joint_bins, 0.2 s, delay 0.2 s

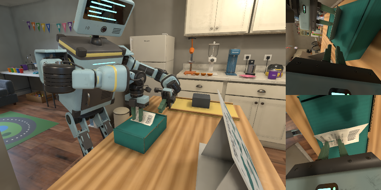R joints 111 25 -96 102 88 -84 -19, 458 -71 937, 0 0 -100, 99 13 0, 28. L joints 81 41 -71 95 123 -39 -151, 528 40 965, 11 -92 -37, -6 36 -93, 14. Torso joints 449. Base. Camera 892 -591 1274, -58 76 -30, 80 60 -1

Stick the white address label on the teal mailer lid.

128 128 128 128 128 128 128 65 132 147 137 135 140 114 127 138 128 128 128 128
